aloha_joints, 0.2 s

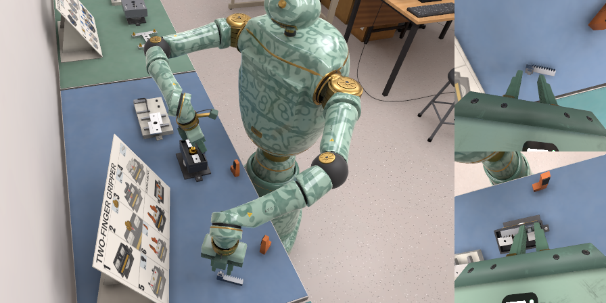R joints 93 20 -92 97 -106 102 -116, 393 -23 123, -33 13 -94, 34 94 1, 17. L joints 98 38 -112 60 126 -86 81, 599 347 62, 0 1 -100, -60 80 0, 32. Torso joints 330. Base. Camera 958 706 1040, -48 -51 -71, -77 63 7
[1.713, 0.664, -1.947, 1.042, 2.203, -1.499, 1.422, 0.29, 1.620, 0.354, -1.606, 1.692, -1.842, 1.774, -2.028, 0.16, 0.330, 0.000, 0.000, 0.000]

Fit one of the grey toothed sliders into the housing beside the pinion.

[1.713, 0.663, -1.947, 1.041, 2.203, -1.499, 1.421, 0.29, 1.621, 0.356, -1.606, 1.691, -1.840, 1.775, -2.031, 0.00, 0.330, 0.000, 0.000, 0.000]
